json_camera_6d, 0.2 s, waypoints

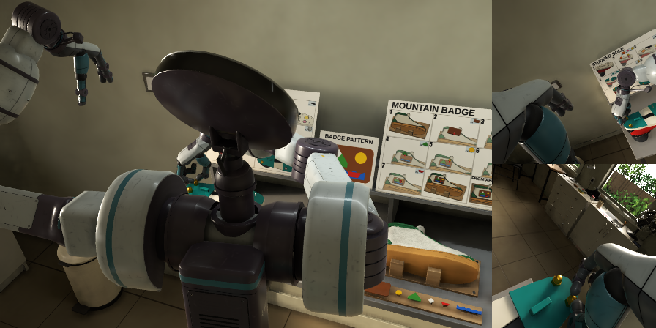R -181 61 1740, 10 83 55, -99 13 0, 0, tips 20 44 134, 31 69 137, 9 54 88. L -421 -212 1354, 10 83 56, -24 56 -79, 119, tips 21 14 152, 30 -130 154, 6 -130 154. Base. Camera 1216, -10 -82 -56
{"right": {"position": [-0.181, 0.061, 1.740], "rotation": [0.071, 0.549, -0.833, -0.992, 0.125, -0.001], "gripper": 0.000, "thumb": [0.020, 0.044, 0.134], "index": [0.031, 0.069, 0.137], "middle": [0.009, 0.054, 0.088]}, "left": {"position": [-0.421, -0.212, 1.354], "rotation": [0.965, 0.053, -0.258, -0.242, 0.562, -0.791], "gripper": 0.119, "thumb": [0.021, 0.014, 0.152], "index": [0.030, -0.130, 0.154], "middle": [0.006, -0.130, 0.154]}, "base": [0.000, 0.000, 0.000]}

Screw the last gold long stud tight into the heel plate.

{"right": {"position": [-0.181, 0.062, 1.741], "rotation": [0.071, 0.550, -0.832, -0.992, 0.126, -0.001], "gripper": 0.000, "thumb": [0.027, 0.050, 0.131], "index": [0.028, 0.065, 0.134], "middle": [0.009, 0.054, 0.088]}, "left": {"position": [-0.421, -0.213, 1.353], "rotation": [0.965, 0.053, -0.258, -0.242, 0.563, -0.790], "gripper": 0.119, "thumb": [0.021, 0.014, 0.152], "index": [0.030, -0.130, 0.154], "middle": [0.006, -0.130, 0.154]}, "base": [0.000, 0.000, 0.000]}
